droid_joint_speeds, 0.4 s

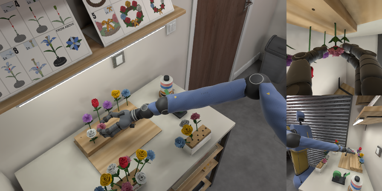R joints 95 21 -111 85 -3 1 10, 990 229 129, 43 83 -37, -88 48 5, 44, tips 0 -33 176, 15 34 178, -15 33 178. Torso joints 613. Base. Camera 176 380 1156, 62 -31 -72, -50 -86 -6

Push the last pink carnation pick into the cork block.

[0.11, 0.05, 0.03, 0.09, -0.07, -0.01, 0.07, 0.81, 0.000, 0.000, 0.000, 0.000, 0.000, 0.000, 0.000, 0.000, 0.000, 0.002, 0.000, 0.000, 0.000]
